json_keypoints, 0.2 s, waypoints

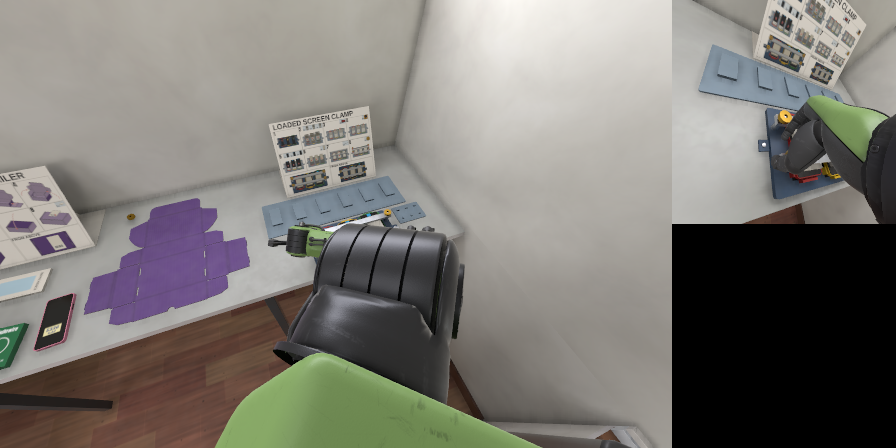R 331 -463 68, 0 2 -100, 18 -98 -2, 17, tips 16 25 124, 15 69 125, 6 43 74, -10 40 66. Base. Head -68 53. Camera 80 -70 803, 22 -56 -79, -93 -37 0
{"arm": {"points": [330.7, -464.8, 188.0, 327.3, -444.7, 68.3, 334.1, -480.8, 67.7], "thumb": [16.2, 24.5, 124.1], "index": [15.0, 69.3, 125.0], "middle": [6.5, 43.3, 74.4], "ring": [-10.1, 40.3, 65.8]}, "base": [0.0, 0.0, 0.000], "head": [-1.191, 0.918]}

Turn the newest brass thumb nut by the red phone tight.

{"arm": {"points": [318.8, -449.0, 188.8, 315.9, -426.8, 69.5, 322.6, -462.6, 68.2], "thumb": [15.2, 24.5, 124.1], "index": [14.9, 68.9, 124.6], "middle": [6.5, 43.6, 73.7], "ring": [-10.1, 40.3, 65.3]}, "head": [-1.188, 0.918]}
